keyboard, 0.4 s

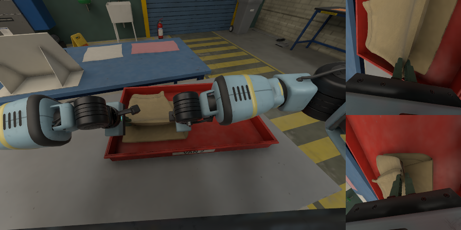R 26 406 338, -5 85 52, 9 52 -85, 10. L -187 406 321, 8 84 53, 7 53 -85, 8. Base. Head -3 48. Camera 485, 0 74 67, 100 0 0

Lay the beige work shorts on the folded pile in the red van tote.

R> d2 f17 s24 x5 L> d2 f17 s24 x1
